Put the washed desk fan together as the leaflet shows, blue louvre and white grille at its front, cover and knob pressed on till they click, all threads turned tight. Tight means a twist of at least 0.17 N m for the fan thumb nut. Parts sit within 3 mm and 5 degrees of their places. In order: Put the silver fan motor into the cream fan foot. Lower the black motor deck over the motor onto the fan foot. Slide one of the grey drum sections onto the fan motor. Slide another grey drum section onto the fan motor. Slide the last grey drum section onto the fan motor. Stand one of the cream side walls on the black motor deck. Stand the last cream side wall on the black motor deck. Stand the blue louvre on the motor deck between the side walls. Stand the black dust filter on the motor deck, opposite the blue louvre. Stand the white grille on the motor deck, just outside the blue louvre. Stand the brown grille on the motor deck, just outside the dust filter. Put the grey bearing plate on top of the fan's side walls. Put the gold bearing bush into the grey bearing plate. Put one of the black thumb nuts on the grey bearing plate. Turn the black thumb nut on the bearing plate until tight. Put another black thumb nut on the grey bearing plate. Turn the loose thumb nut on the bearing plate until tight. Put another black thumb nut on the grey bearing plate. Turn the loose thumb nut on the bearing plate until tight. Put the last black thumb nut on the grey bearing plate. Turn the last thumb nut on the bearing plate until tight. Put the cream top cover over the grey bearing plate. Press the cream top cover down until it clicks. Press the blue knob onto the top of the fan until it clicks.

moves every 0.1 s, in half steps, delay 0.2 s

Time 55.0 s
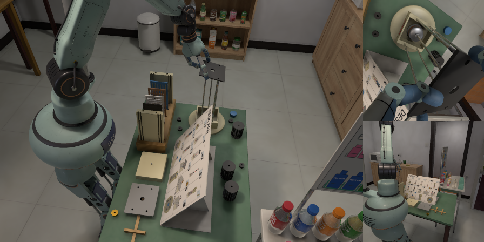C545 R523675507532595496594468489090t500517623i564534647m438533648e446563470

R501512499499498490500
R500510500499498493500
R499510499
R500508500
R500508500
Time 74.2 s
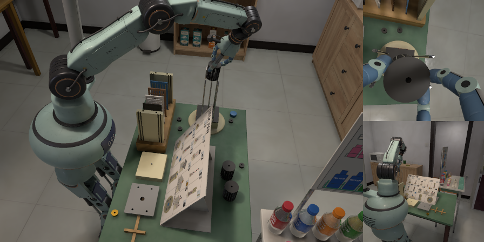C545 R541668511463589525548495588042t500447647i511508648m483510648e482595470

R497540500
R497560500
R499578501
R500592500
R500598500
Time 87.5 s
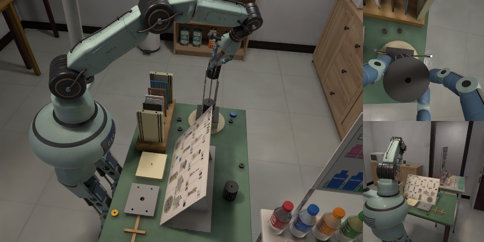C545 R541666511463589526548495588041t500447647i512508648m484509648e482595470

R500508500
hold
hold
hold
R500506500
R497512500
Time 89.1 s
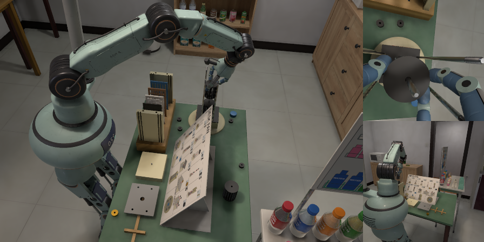C545 R540696511463589526548495588041t500447647i512508648m484509648e487604472

R500526500
R500516500
R500508500
hold
hold
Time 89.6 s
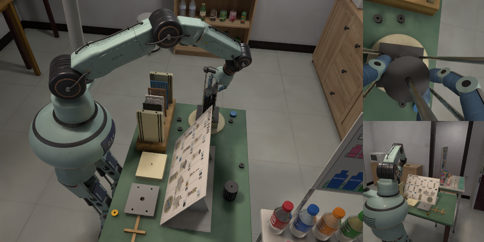C545 R540705511463589526548494588041t500447647i512507648m485509648e489609472

Rt500490500i503502500m497502500
Rt500490499
Rt500490499
Rt500493499i503502500m496502500
Rt500500501i503502499
Rt500503501i503501500m497501500
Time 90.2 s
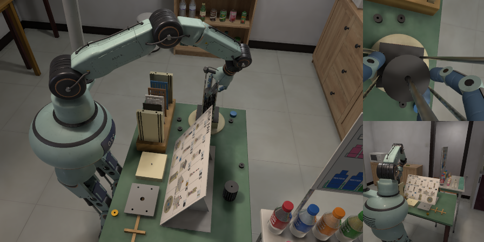C545 R540705511463589526548495588052t500437646i515509648m482511648e489609472

Rt500505500i502501499m498501499
Rt500503500
hold
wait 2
R500488500
R500470500
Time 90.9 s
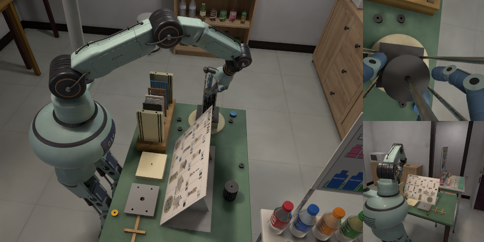C545 R540705511463589526548495588054t500440647i518511647m479512647e489609472

R500442500
R500418500
R500396497
R504388490497506500500
R522398465489528497500
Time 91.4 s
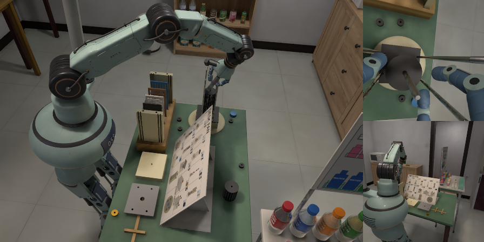C545 R540693511463589526548495588055t500440647i518511647m479513647e486603472

R537422437480548491500
R546456412479552490500
R548492397482546492500
R547516389486534494500
R540528391490520496500
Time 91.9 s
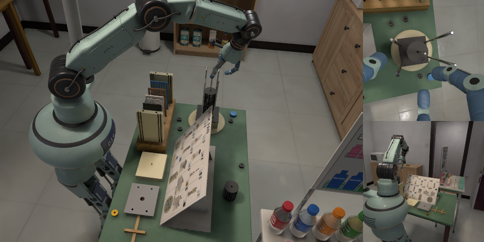C545 R547670499476594524571501570055t500440647i518511647m479513647e480591465

R531538388492514497500
R525542387493514498500
R520544387492516497500
R516546389492518494500
R511546387490522496500
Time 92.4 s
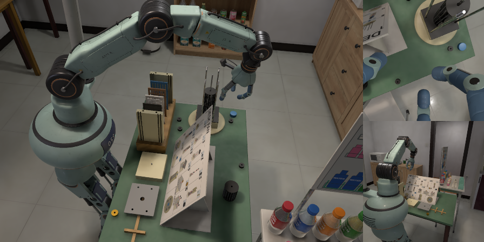C545 R558678468484597519585504553055t500440647i518511647m479513647e484594452

R507548388490522496500
R504550391489522494500
R501554391489524494500
R498560394487526495500
R496564397487526495500
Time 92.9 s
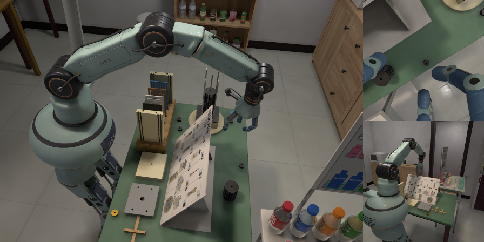C545 R561693434492599513595503532055t500440647i518511647m479513647e486598436

R488570404489526494500
R482578412489526494500
R481588422487524495500
R483594436490520496500
R491584464494512497500
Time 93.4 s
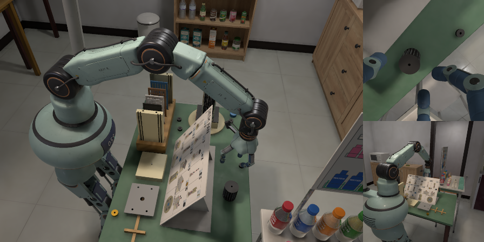C545 R558713407498600504600502508055t500440647i518511647m479513647e488606425

R496568490
R500538500
R500512503499500499500
hold
hold
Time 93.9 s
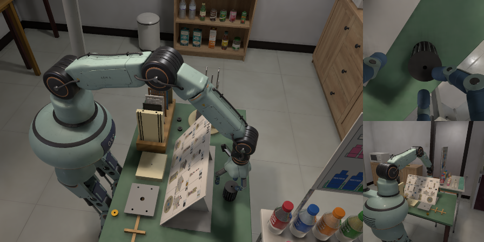C545 R556730400500600501600500501055t500440647i518511647m479513647e490614422

Rt500512500i503502499m496502499
Rm496502500
Rt500512500i504502500m496502500
Rt500507500i505502501m495503501
Ri505503501m495503500
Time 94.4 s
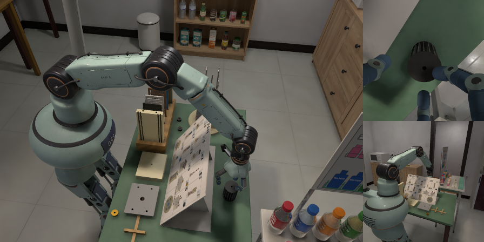C545 R556730401500600500600500500052t500448647i520512646m477514646e490614422

Ri505503500m495503500
Ri505503500m495503500
Ri505503500m495503500
Ri505503500m495503500
Ri505503500m495503500
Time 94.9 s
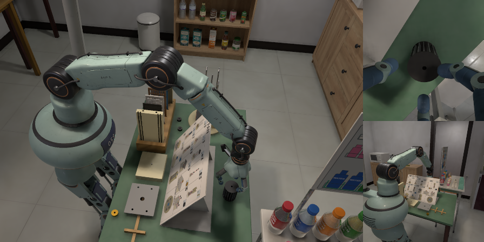C545 R556730401500600500600500500057t500455647i526515646m470517647e490614422

Ri505503500m495503500
Ri506503500m495503500
Ri506503500
Ri506503500m498501500
Ri504502500
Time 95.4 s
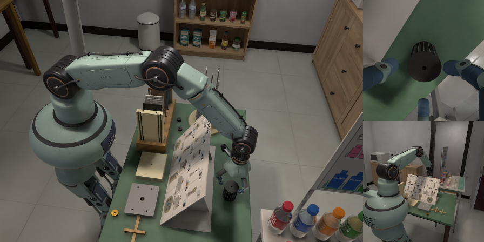C545 R556730401500600500600500500069t500455647i534520647m462522647e490614422

hold
hold
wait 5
R500520503t500503500i497498500m503498500
R501540507t500506499i492496499m508495499
R501542507t500502500i497499500m503498500
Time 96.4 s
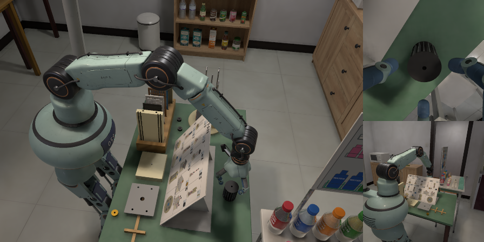C545 R556730401500600500600500500074t500455647i539522646m461522647e490614422

R500530503i501501500m499501500
R500516500
Rt500499500
hold
hold
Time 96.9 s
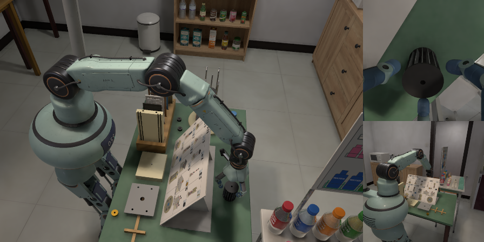C545 R556738402500600500600500501068t500458647i536521646m464521647e492620422

Rt500506500i495497500m505497500
Rt500512500i490494500m510494500
Rt500512500i490494500m510494500
Rt500504500
Rt500502499i497498499m503498499
Rt500505498i493496498m507496497
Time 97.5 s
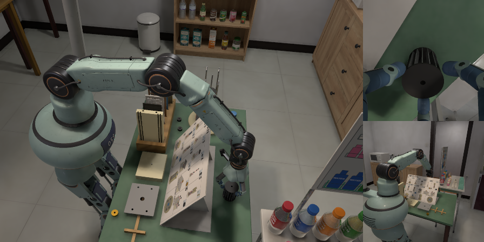C545 R556738402500600500600500500051t500468647i529517647m471517647e492620422

Rt500509497i491495496m510494496
Ri491495497
Rt500507498
hold
hold
